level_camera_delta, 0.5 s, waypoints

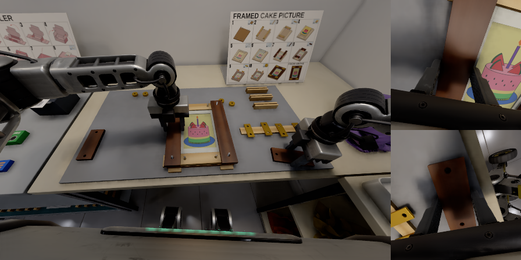R 314 385 186, 0 100 0, -16 0 -99, 47. L -75 360 283, 0 100 0, 100 0 5, 49. Base. Head 2 53. Camera 407, 0 80 60, 100 0 0

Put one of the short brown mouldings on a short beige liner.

R499486500500500500490 L499489500500500500511 E500500
